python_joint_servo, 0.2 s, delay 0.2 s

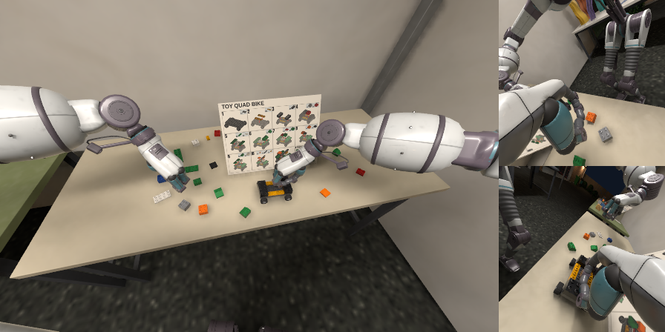R joints 112 49 -105 107 116 -48 -64, 595 -90 51, -1 4 -100, -27 96 4, 0, tips 24 51 131, 31 64 132, 9 54 87. L joints 127 75 -113 121 121 -64 -80, 492 280 135, 1 0 -100, 39 92 0, 0, tips 23 -51 131, 31 -64 134, 9 -55 83. Torso joints 418. Base. Head 6 51. Camera 218 9 605, 63 7 -77, 11 -99 0
right.servo_j([1.952, 0.858, -1.832, 1.871, 2.029, -0.846, -1.124])
right.gripper.move(0.000)
right.move_thumb(0.024, 0.051, 0.131)
right.move_index(0.031, 0.064, 0.132)
right.move_middle(0.009, 0.054, 0.087)
left.servo_j([2.221, 1.301, -1.977, 2.110, 2.118, -1.123, -1.395])
left.gripper.move(0.000)
left.move_thumb(0.023, -0.051, 0.131)
left.move_index(0.031, -0.064, 0.134)
left.move_middle(0.009, -0.055, 0.083)
torso.move(0.418)
base.move(0.000, 0.000, 0.000)
head.move(0.109, 0.885)

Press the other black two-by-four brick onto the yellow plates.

right.servo_j([1.951, 0.860, -1.829, 1.874, 2.028, -0.848, -1.123])
right.move_thumb(0.026, 0.060, 0.126)
right.move_index(0.031, 0.055, 0.128)
right.move_middle(0.009, 0.054, 0.081)
left.move_thumb(0.024, -0.049, 0.132)
left.move_index(0.029, -0.065, 0.134)
left.move_middle(0.009, -0.055, 0.078)
